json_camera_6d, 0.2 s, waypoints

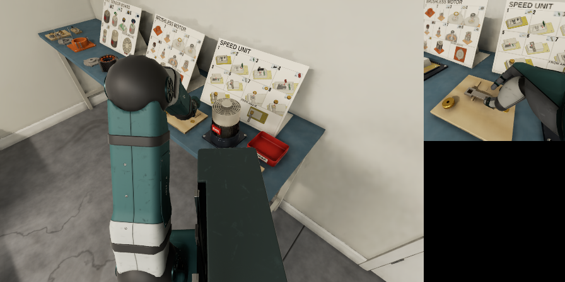R -116 -138 911, -42 23 88, 66 -59 47, 14, tips 15 27 124, 15 67 126, 6 44 75. Base. Head -92 48. Camera 641, 0 -67 -74
{"arm": {"position": [-0.116, -0.138, 0.911], "rotation": [-0.622, -0.777, -0.100, 0.658, -0.587, 0.471], "gripper": 0.014, "thumb": [0.015, 0.027, 0.124], "index": [0.015, 0.067, 0.126], "middle": [0.006, 0.044, 0.075]}, "base": [0.000, 0.000, 0.000], "head": [-1.607, 0.836]}

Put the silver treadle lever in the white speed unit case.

{"arm": {"position": [-0.134, -0.130, 0.947], "rotation": [-0.605, -0.787, -0.117, 0.658, -0.577, 0.484], "gripper": 0.014, "thumb": [0.015, 0.026, 0.125], "index": [0.015, 0.068, 0.126], "middle": [0.006, 0.044, 0.074]}, "base": [0.000, 0.000, 0.000], "head": [-1.605, 0.837]}
